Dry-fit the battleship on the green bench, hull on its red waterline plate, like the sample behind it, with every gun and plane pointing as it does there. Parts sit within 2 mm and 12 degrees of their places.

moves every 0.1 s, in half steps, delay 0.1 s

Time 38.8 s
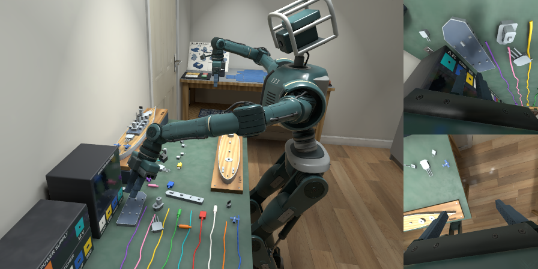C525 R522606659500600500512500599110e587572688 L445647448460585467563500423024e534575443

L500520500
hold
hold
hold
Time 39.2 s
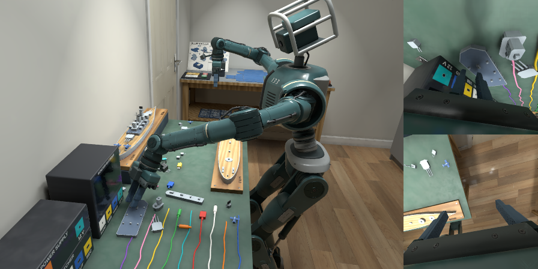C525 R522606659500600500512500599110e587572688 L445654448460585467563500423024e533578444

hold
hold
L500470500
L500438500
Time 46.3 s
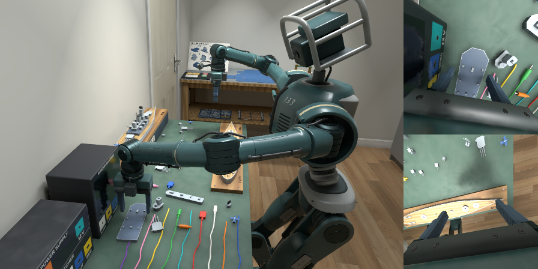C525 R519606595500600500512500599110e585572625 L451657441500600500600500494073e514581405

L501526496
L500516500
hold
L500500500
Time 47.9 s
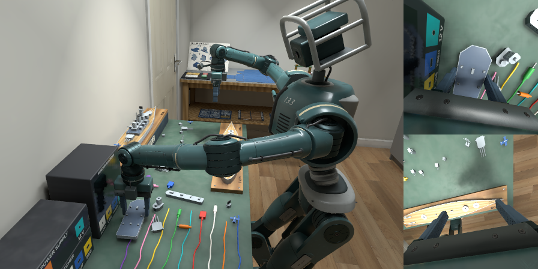C525 R519606595500600500512500599110e585572625 L452655440500600500600500494061e515581404

L500384500e510440495
L500384500
L500386500
L500388500
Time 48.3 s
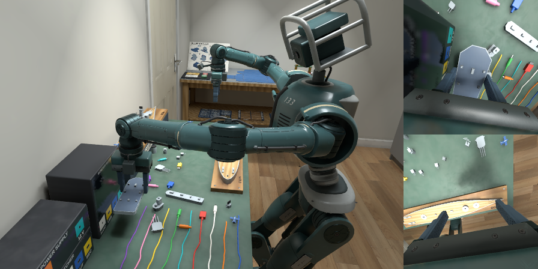C525 R520606595500600500512500599110e585573625 L452633440500600500600500494061e516570402

L500404500
L501426501
L501460501
L500486500
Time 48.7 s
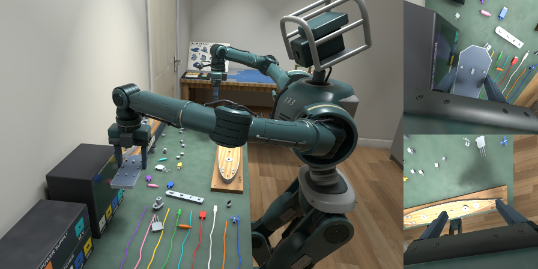C525 R519606595500600500512500599110e585572625 L452612440500600500600500494061e517562404

hold
hold
hold
B500497500
B500493500
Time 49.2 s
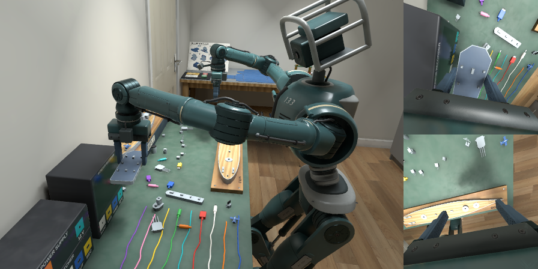C525 R519606595500600500512500599110e585572625 L452611440500600500600500494061e517561405

B501488500
B501484500
B501479500
B501475500
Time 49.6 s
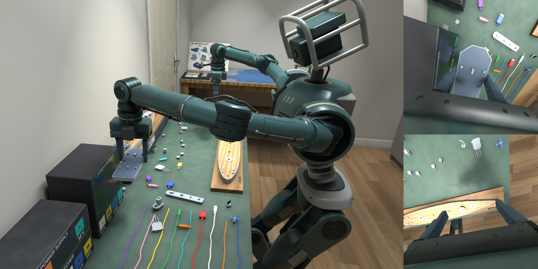C525 R520606600500600500512500599110e585572629 L452611446500600500600500494061e518561409

B502471500
B502468500
B502465500
B502463500
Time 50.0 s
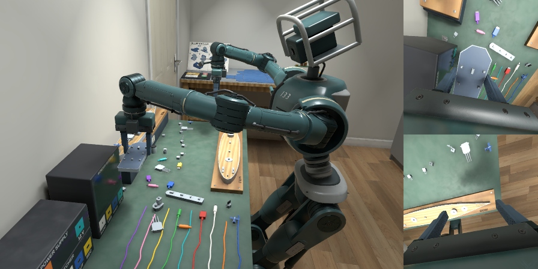C525 R520606612500600500512500599110e586572640 L452611458500600500600500494061e518561420

B502462500
L500500500 B502462500
B502461500
B503461500
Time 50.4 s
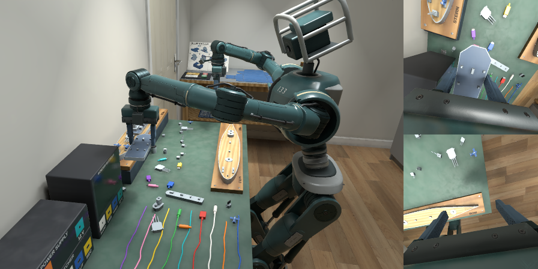C525 R521606628500600500512500599110e586572656 L453611474500600500600500494061e519561436

B503462500
B502465500
B501467500
B501470500
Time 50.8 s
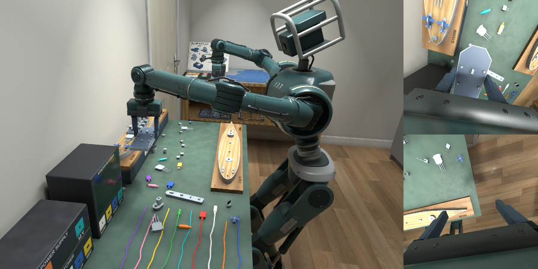C525 R522606644500600500512500599110e587572672 L454611490500600500600500494061e520561452

B502473500
B502477500
B501481500
B501485500
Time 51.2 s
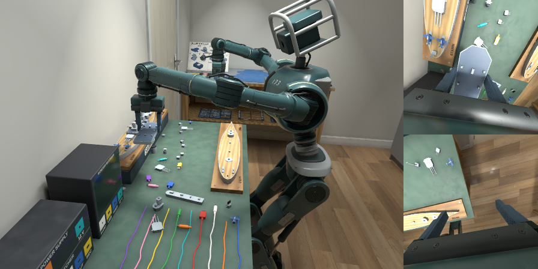C525 R522606655500600500512500599110e587572684 L454611500500600500600500494061e520561463

B501490500
hold
hold
hold
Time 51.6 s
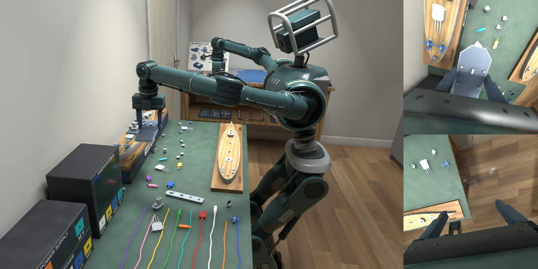C525 R522606658500600499512501599110e588572688 L454611504500600500600500494061e520561468

hold
hold
L525508517
L550520534
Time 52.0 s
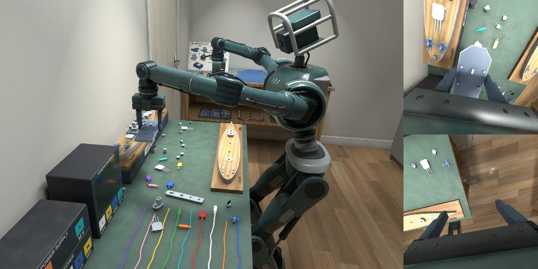C525 R522606658500600500512500599110e588572688 L455611504500600500600500494061e520561468

L575528551500502500500
L590534561
L597536565
L599536566
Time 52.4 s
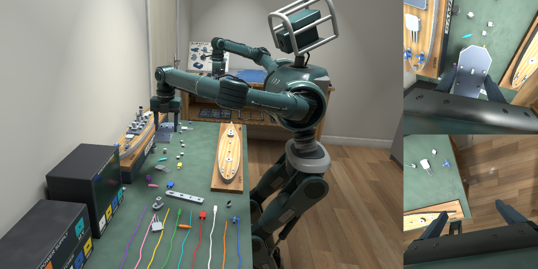C525 R522606658500600500512500599110e588572688 L471617515500600499600500493061e523561462

L599536566501502499500e503496497
L599538566
L599538566500502500500
L599538566
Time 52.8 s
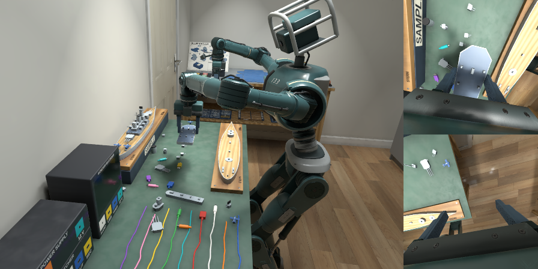C525 R522606658500600500512500599110e588572688 L492625528500600500600500492061e524561460

L599536566501502499500
L599538566
L599538566e477496557
L596538566500502500500
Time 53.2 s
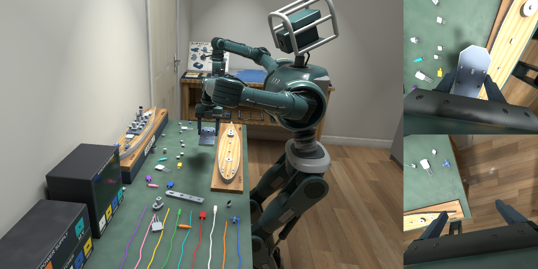C525 R522606658500600500512500599110e588572688 L513633542500600500600500491061e520562467

L595542565
L592548562
L572552548
L549548532
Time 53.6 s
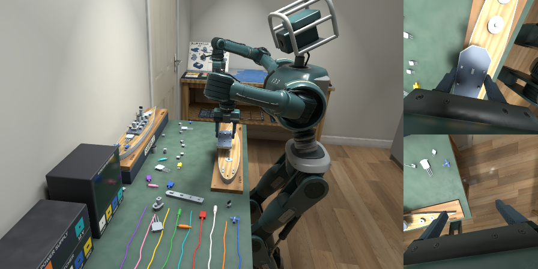C525 R522606658500600500512500599110e588572688 L532642555500600499599500490061e515562484

L524532516
hold
L500500500
hold
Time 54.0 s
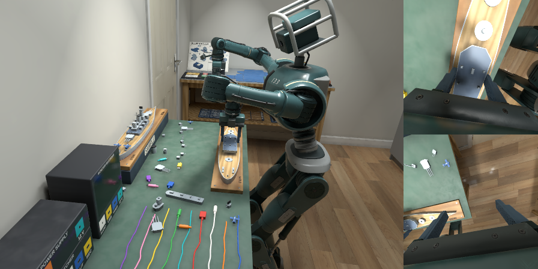C525 R522606658500600500512500599110e588572688 L536647558500600500600500490061e513566491

L500498500500502500500
hold
hold
hold
L499504499
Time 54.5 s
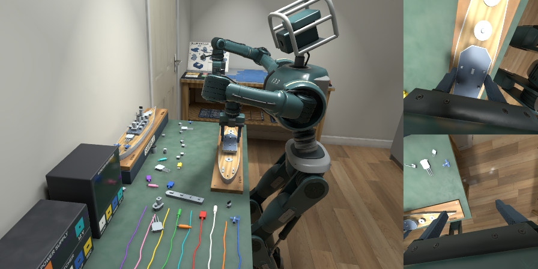C525 R522606658500600500512500599110e588572688 L536647558500600500599500489061e513566491

L500508497500502500500
L500510497
L501510499500502500500
L500510500
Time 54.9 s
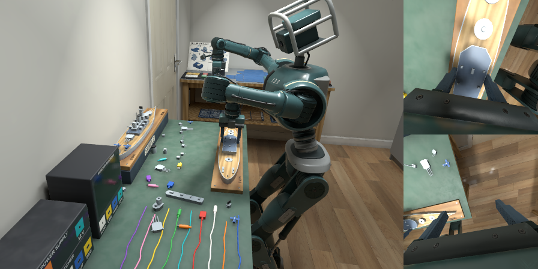C525 R522606658500600500512500599110e588572688 L536649557500600500599500488061e513567491

L500510500
L500510500
hold
L500502500
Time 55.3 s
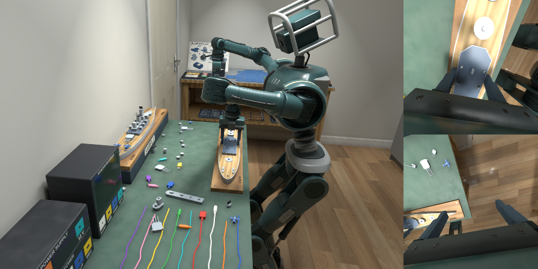C525 R522606658500600500512500599110e588572688 L537651558500600500599500488062e513568492

hold
hold
L500502500500500500510
L500502500500500500508
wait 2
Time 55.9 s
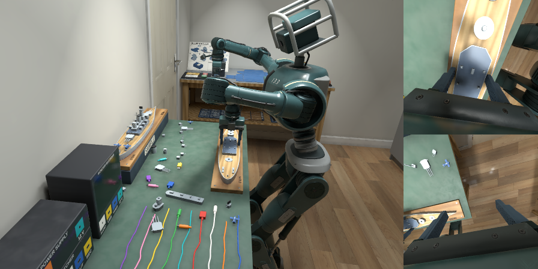C525 R522606658500600500512500599110e588572688 L537651558500600500599500488069e512568492

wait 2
R481514483500498500460 L500480500
R458532463500496500460 L497460495500498500500e508470485
R437548444500496500460 L483454461500488500500
R425554434500496500460 L470462425500476500472
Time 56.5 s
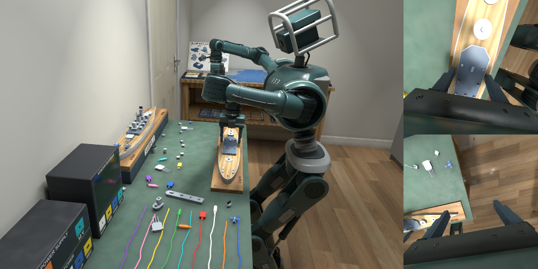C525 R518609655500600500511500599096e583572687 L536647557500600500599500489069e513565490

R419558426500494500460 L461468399500468500500
R418560424500494500464 L458474388500464500500
R418562427499494501500e409500452 L456478386500462500500e563494372
R419562428500494503500e415502446 L456478386499462499500
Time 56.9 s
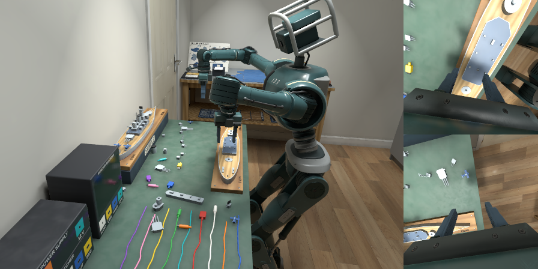C525 R502621640501600500507500600060e565570680 L529640539500600500600500509052e520562467

R421564430500494503500 L458478385499462499500
R424568432501494501500 L458478385500462500500
R436582443500494500500 L455478385499462501500
R452592458 L455478385497464500500e582524428
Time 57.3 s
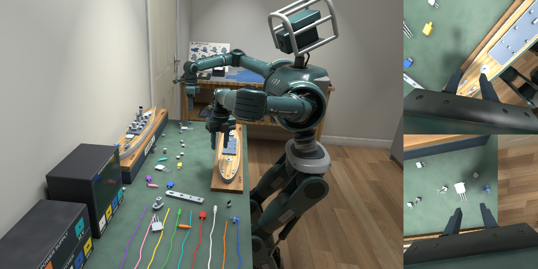C525 R486634626501600500503500600042e547573667 L520635515500600501593499536041e537564443

R473592479499498501500 L456480386497464500500e579522441
R490576494 L456478386499462501500
R500546500 L455478385499462501500
R500516500 L455478388499464499500
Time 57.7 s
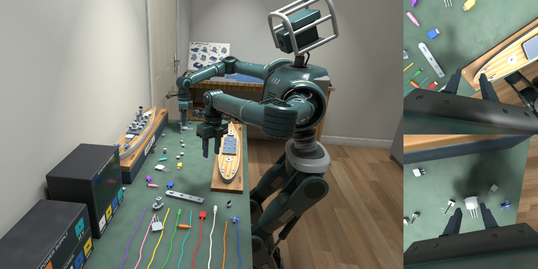C525 R479652620501600500501500600042e540581660 L511631491500600501580500560041e554570430

L461482402499468499500
L470484425497474500500
L482490457
L492496485499496501500
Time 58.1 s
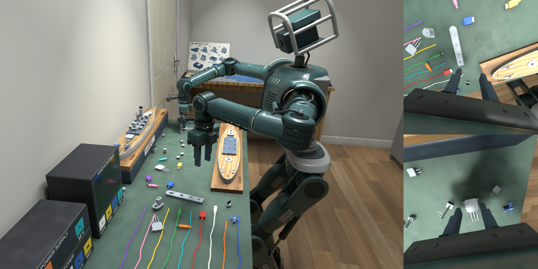C525 R479655620501600500501500600042e540582660 L503627471501600501565499576041e563574425

hold
hold
hold
R500512503
R502524504500502500500
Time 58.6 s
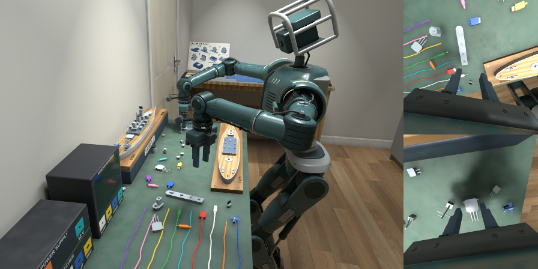C525 R479655620501600500501500600042e540582660 L502626469500600500563500578041e563574425

R502528504
R501522501
R500514500
hold
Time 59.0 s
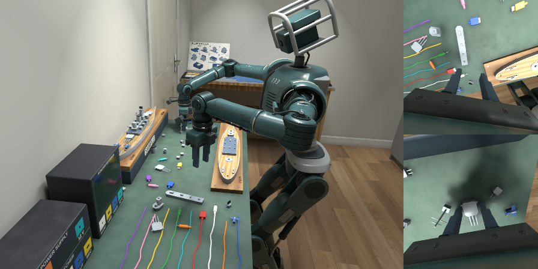C525 R479659621501600500502500600042e540584660 L502626470500600500563500577041e563574425

hold
R500498500500500500486
hold
hold
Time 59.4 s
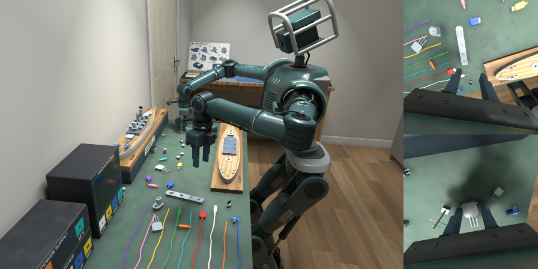C525 R479660621501600500502500600037e539585660 L502626470500600500563500577041e563574425

R500500500500500500495
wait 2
R517476493500490500500
R535452485500476500500
R562446475500456500500e524462527
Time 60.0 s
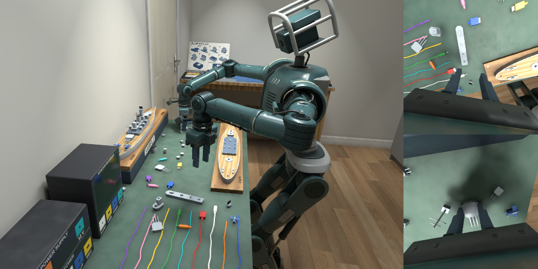C525 R480658620501600500500500600031e540584661 L502626470500600500563500577041e563574425

R584458465500440500500 Le499498501
R598468459500432500500
R601474458499430499500
R601480458500430497500
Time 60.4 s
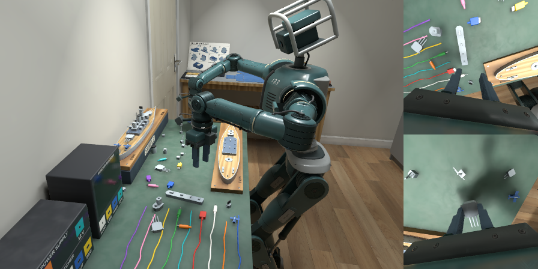C525 R496649613499600500462500592031e546577667 L502626470500600500563500577041e563574425

R601480458500430497500
R599480457499430499500
R601482458499430499500
R599486457499430499500
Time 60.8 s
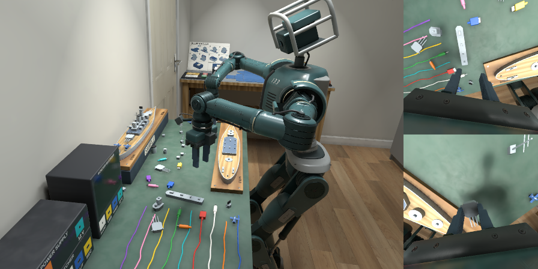C525 R517645605500600500422500562031e550575671 L502626470500600500563500577041e563574425

R595492459500432497500e488490487
R580508467501444499500
R559522475500460500500
R532518485499478499500
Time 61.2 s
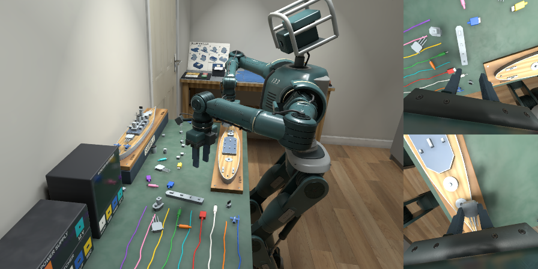C525 R536643596500600500402500520031e548574669 L502626469500600500563500577041e563574425

R510508495
hold
R500500500500500500500
hold
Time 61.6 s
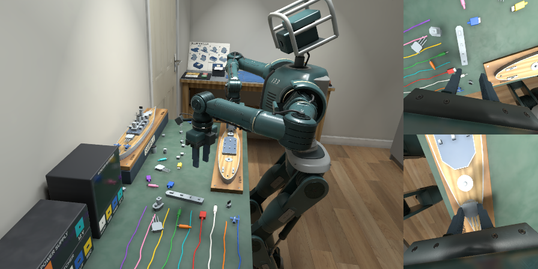C525 R540646594500600500401500510031e547576668 L502626470500600500563500577041e563574425

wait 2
R499504499500502500500
R497508497
R497510497
R499510499
